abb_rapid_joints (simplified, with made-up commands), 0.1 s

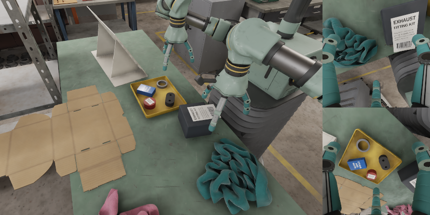R joints 108 47 -74 117 -120 141 111, 390 -224 1032, 0 0 -100, 0 100 0, 142, tips 0 -82 147, 71 41 147, -71 41 147. L joints 116 32 -88 105 -107 122 -57, 430 125 1040, 0 0 -100, 0 -100 0, 142, tips 0 82 147, 71 -41 147, -71 -41 147. Torso joints 251. Base. Camera 809 388 1460, -36 -61 -71, -87 49 3
T_ROB_R: MoveAbsJ [107.6,47.2,-74.2,116.5,-120.0,140.7,110.7], v10, fine, tool0;
T_ROB_R: g_MoveTo 142.1;
T_ROB_R: Set_thumb [0.0,-81.8,146.7];
T_ROB_R: Set_index [70.7,40.8,146.7];
T_ROB_R: Set_middle [-70.7,40.8,146.7];
T_ROB_L: MoveAbsJ [116.4,31.7,-88.5,104.8,-106.7,122.4,-56.9], v10, fine, tool0;
T_ROB_L: g_MoveTo 142.1;
T_ROB_L: Set_thumb [0.0,82.0,146.6];
T_ROB_L: Set_index [71.1,-41.1,146.5];
T_ROB_L: Set_middle [-71.1,-41.0,146.5];
Set_torso [251.4];
Set_base [0.0,0.0,0.0];

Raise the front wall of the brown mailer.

T_ROB_R: MoveAbsJ [107.4,47.1,-74.5,116.0,-120.2,140.5,110.4], v30, fine, tool0;
T_ROB_L: MoveAbsJ [116.2,31.6,-88.7,104.3,-106.8,122.3,-57.3], v30, fine, tool0;
